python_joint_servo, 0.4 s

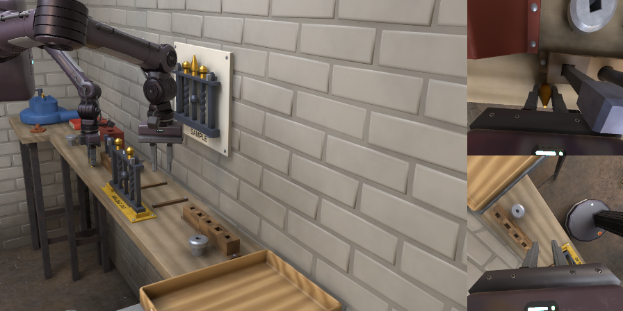R joints 114 66 -129 109 -71 4 61, 431 -339 1040, 0 1 -100, -94 35 1, 26. L joints 74 72 -124 106 -43 -17 -52, 314 356 841, 0 0 -100, 17 -99 0, 24. Torso joints 868. Base. Camera 159 -1477 1458, 37 88 -31, 93 -38 3
right.servo_j([1.994, 1.145, -2.246, 1.895, -1.241, 0.078, 1.064])
right.gripper.move(0.026)
left.servo_j([1.287, 1.253, -2.159, 1.853, -0.752, -0.299, -0.906])
left.gripper.move(0.024)
torso.move(0.868)
base.move(0.000, 0.000, 0.000)

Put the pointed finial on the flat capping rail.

right.servo_j([1.995, 1.148, -2.246, 1.897, -1.242, 0.077, 1.064])
left.servo_j([1.331, 1.307, -2.130, 1.923, -0.828, -0.310, -0.872])
left.gripper.move(0.000)
